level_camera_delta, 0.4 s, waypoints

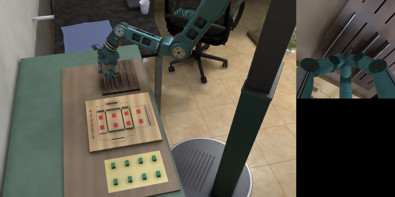R -180 945 1083, 0 100 0, 95 0 32, 0, tips 0 -9 152, 6 3 151, -6 3 151. Base. Camera 1016, 0 71 70, 100 0 0

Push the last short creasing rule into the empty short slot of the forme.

R511496435500465500517t500521487i477487481m523486482 B500500500
